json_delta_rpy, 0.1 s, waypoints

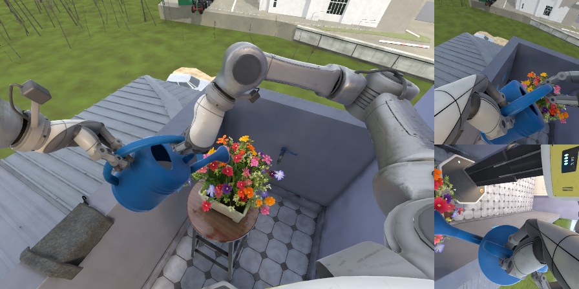R 472 -36 1239, 55 52 -65, -83 37 -40, 0, tips 18 47 132, 25 57 135, 6 49 132, -11 55 130. L 432 95 1260, -36 -55 -75, -92 10 37, 0, tips 17 -41 132, 25 -52 135, 7 -47 132, -11 -52 132. Head -17 48. Camera 133 -24 1596, 64 -19 -75, -29 -96 0

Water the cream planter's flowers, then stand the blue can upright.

{"right": {"position": {"x": -2.2, "y": 0.6, "z": -3.0}, "rotation": {"roll": -10.7, "pitch": -2.8, "yaw": 0.7}, "thumb": {"thumb_x": -8.0, "thumb_y": 22.0, "thumb_z": -10.8}, "index": {"index_x": -4.3, "index_y": -19.5, "index_z": -9.2}, "middle": {"middle_x": -0.1, "middle_y": -2.1, "middle_z": -1.4}, "ring": {"ring_x": -0.1, "ring_y": -2.2, "ring_z": -0.9}}, "left": {"position": {"x": -4.3, "y": 2.5, "z": -27.5}, "rotation": {"roll": -11.1, "pitch": -2.9, "yaw": 0.1}, "thumb": {"thumb_x": -1.0, "thumb_y": -23.2, "thumb_z": -9.1}, "index": {"index_x": -7.4, "index_y": 25.2, "index_z": -13.6}, "middle": {"middle_x": -0.8, "middle_y": 3.4, "middle_z": -2.0}, "ring": {"ring_x": -0.5, "ring_y": 3.2, "ring_z": -1.7}}, "head": {"pan": 0.5, "tilt": 0.0}}
